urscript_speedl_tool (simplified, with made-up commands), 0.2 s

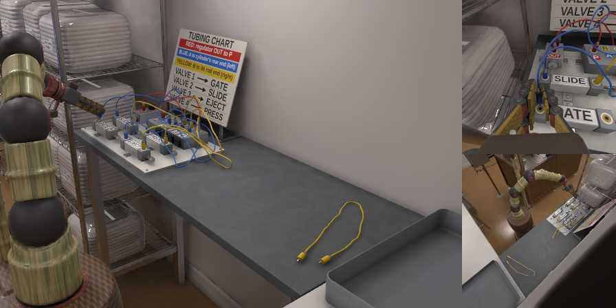R -499 549 1729, 55 56 62, 75 -1 -66, 12. Camera 635, 0 39 92, 100 0 0

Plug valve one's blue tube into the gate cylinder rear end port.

speedl(in_tool([-0.027, 0.004, -0.002, 0.00, 0.00, 0.00]), a=5)
rq_move(242)
